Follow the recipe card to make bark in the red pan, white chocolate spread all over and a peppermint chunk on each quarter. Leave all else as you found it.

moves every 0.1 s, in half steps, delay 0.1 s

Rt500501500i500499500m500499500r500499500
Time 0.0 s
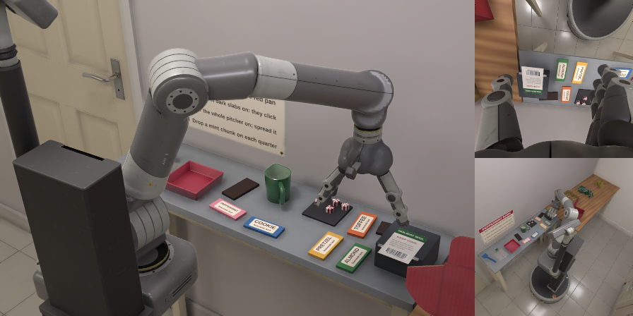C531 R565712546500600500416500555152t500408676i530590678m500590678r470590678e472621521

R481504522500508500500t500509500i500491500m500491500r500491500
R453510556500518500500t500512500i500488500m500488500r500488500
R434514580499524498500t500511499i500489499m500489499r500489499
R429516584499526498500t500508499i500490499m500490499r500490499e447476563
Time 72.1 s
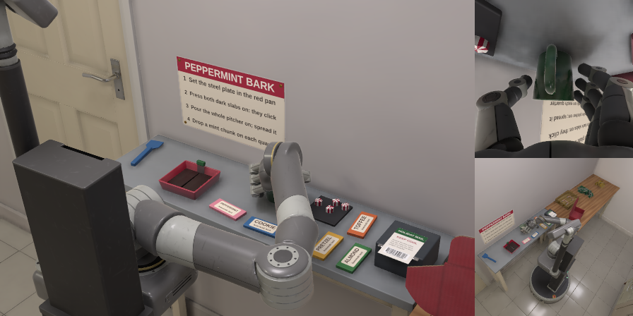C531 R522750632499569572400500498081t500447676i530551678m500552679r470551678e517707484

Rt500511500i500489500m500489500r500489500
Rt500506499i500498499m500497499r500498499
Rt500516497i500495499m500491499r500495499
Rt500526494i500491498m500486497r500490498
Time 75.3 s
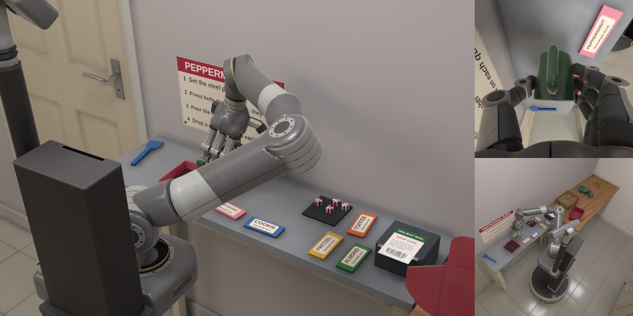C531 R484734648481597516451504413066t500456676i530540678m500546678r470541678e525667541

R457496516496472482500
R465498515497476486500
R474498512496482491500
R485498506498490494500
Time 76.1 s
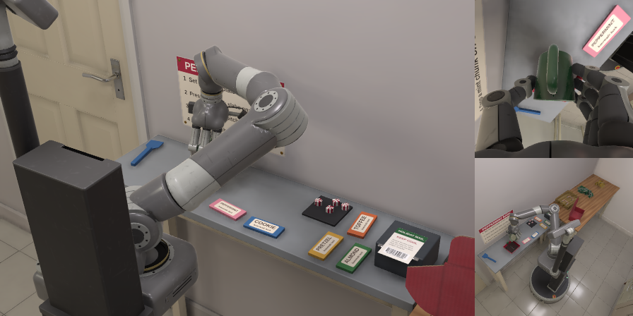C531 R474733652491599509474506404066t500456676i530540678m500546678r470541678e519659555

hold
R499496498
hold
hold
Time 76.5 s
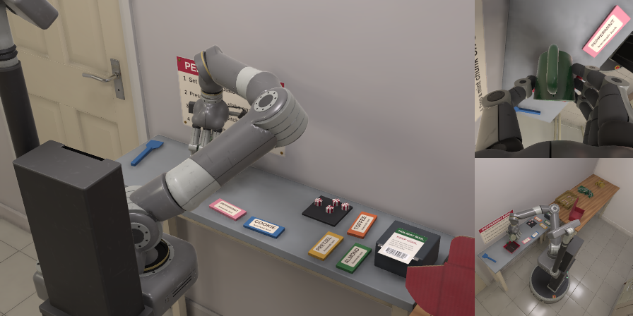C531 R474733652491599508474506404066t500456676i530540678m500546678r470541678e519659555

R500498500
hold
hold
hold
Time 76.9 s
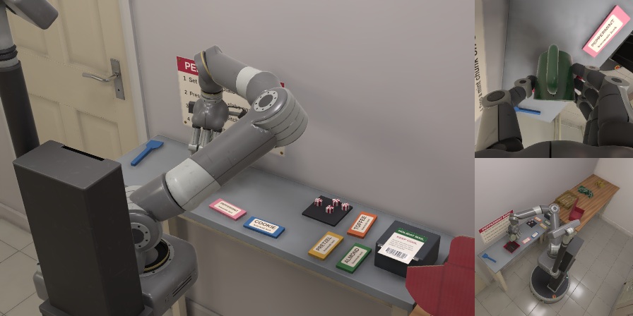C531 R474733652491599508474506404066t500456676i530540678m500546678r470541678e519659555

hold
hold
R498498501499500496500
R494500500496500484500e482478522
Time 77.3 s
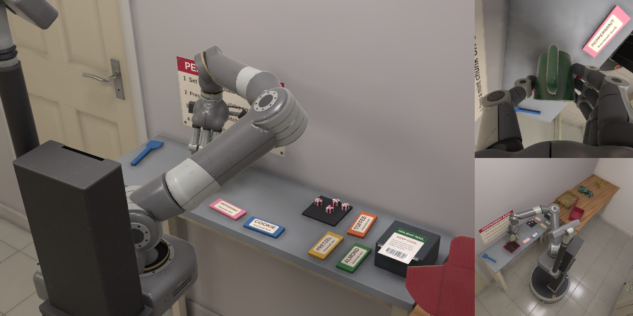C531 R474733652492599508474506404066t500456676i530540678m500546678r470541678e519659555

R488500502494500472500
R484500504493500464500
R484500502492500462500
R484500502493498464500
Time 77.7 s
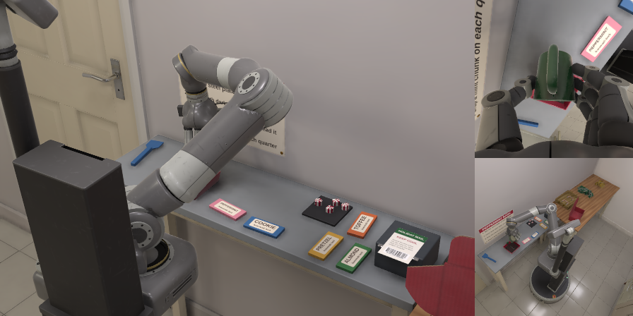C531 R472734652513599503475507403066t500456676i530540678m500546678r470541678e511650563

R484500502493500464500
R482502503493500464500e432466558
R480502503493500464500
R480502503493500464500
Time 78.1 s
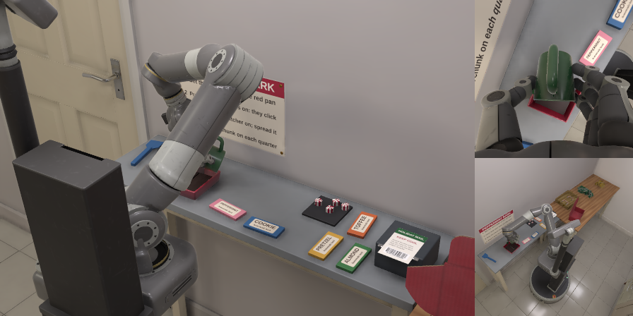C531 R469735653539592498477507403066t500456676i530540678m500546678r470541678e496641575

R480500503494500466500
R482498504496500472500
R486496503495500476500
R485496501496500478500
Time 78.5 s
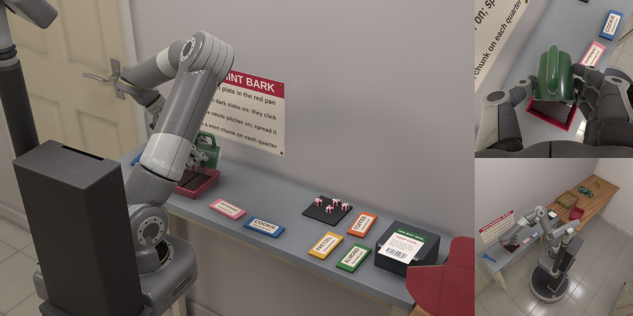C531 R466735654560580494479509403066t500456676i530540678m500546678r470541678e481636587

R486498503497498480500
R486498503497500480500
R488496502497500480500
R486498503495500481500e463510533
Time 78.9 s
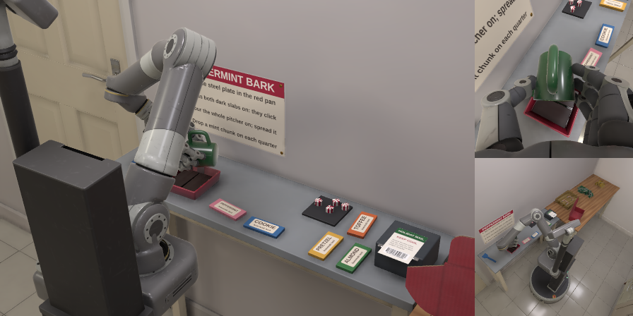C531 R463734654572569492480509402066t500456676i530540678m500546678r470541678e471636594

R487498500495500481500
R487498500496500478500
R485498501496500478500
R486498503497500480500
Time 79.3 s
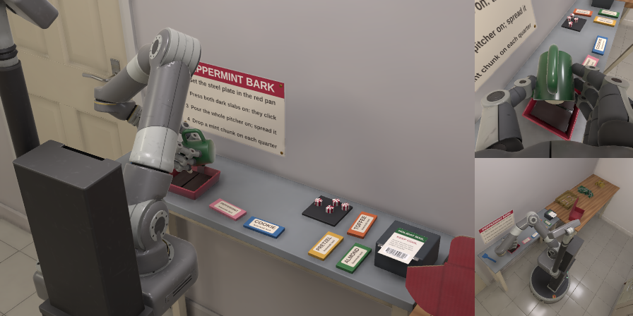C531 R461734655582557490482508402066t500456676i530540678m500546678r470541678e462638601

R488498502497500480500
R487498500497500480500
R488498502496498478500
R488500502496498478500
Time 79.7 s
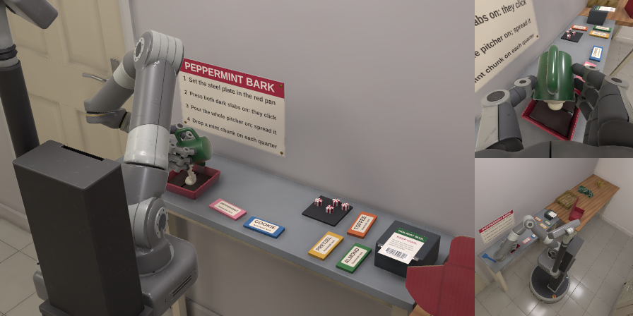C531 R458733655589543488483508402066t500456676i530540678m500546678r470541678e451641607

R488500502495500481500e441512518
R490500502495500481500e434510512
R489498500497500480500e438510511
R489500500497500482500e446514510
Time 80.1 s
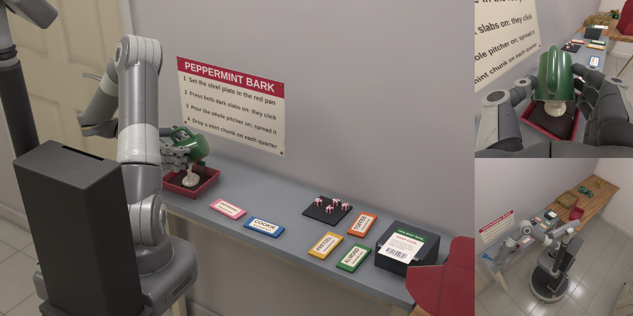C531 R456733656595528487485507401066t500456676i530540678m500546678r470541678e439644611

R493500503496500484500e452514509
R493500503497500486500e456514508
R492500501497500486500e459512505
R493500498497500486500e461514504
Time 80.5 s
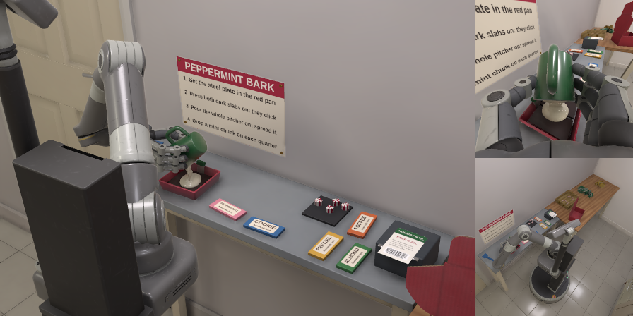C531 R454733656598517486485507401066t500456676i530540678m500546678r470541678e428647613

R494500500500498487500
R494500502498498490500e465512503
R494500502498500490500
R494500500498500490500e466512500
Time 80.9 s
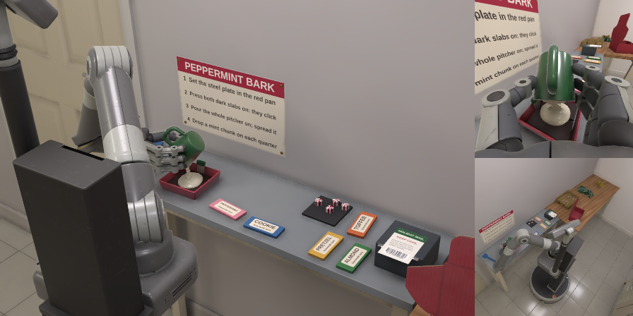C531 R453733656599508487486506401066t500456676i530540678m500546678r470541678e420650614

R496500500498500490500
R496498500499500492500e471510498
R498500501498500494500e473508497
R498500501498500494500e476508498
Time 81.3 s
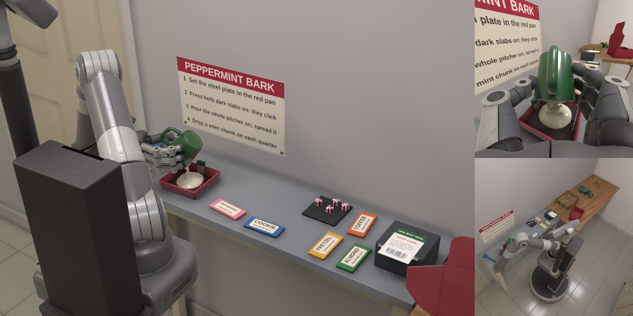C531 R452733656599501487486506401066t500456676i530540678m500546678r470541678e413653614

R497498499500500494500e478508498
R497498499500500494500e480508497
R497500499e480508497
R498500501499500496500e482506496
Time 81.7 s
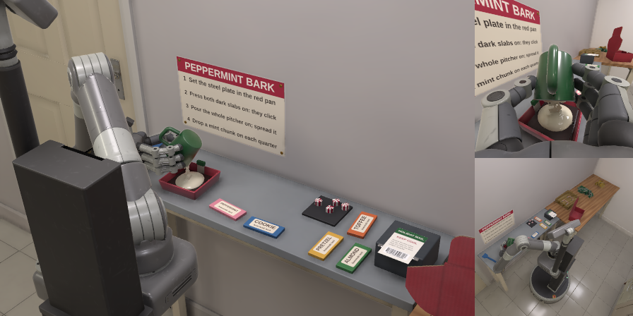C531 R451733656599496486487506401066t500456676i530540678m500546678r470541678e408655614

Re482506496
R498500501499500498500
hold
R499498498499500498500e488504496
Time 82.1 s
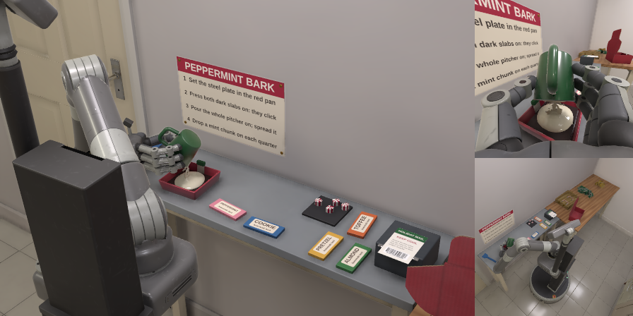C531 R451733657599494486487506401066t500456676i530540678m500546678r470541678e404656613

hold
R500498500499498498500
hold
R500500500
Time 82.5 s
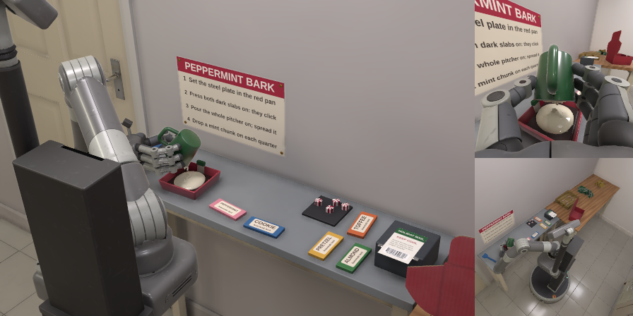C531 R451733657599493487487505401066t500456676i530540678m500546678r470541678e402656613

hold
hold
hold
hold
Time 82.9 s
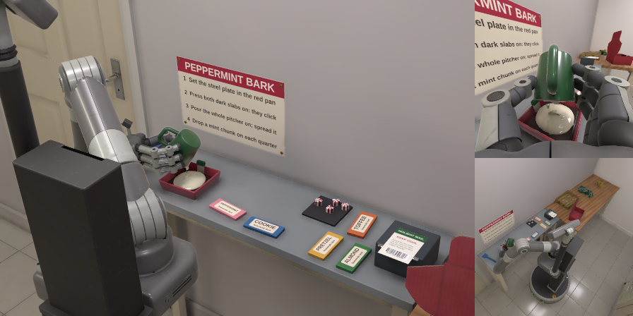C531 R451733657599493487487505401066t500456676i530540678m500546678r470541678e402657613

hold
hold
hold
hold
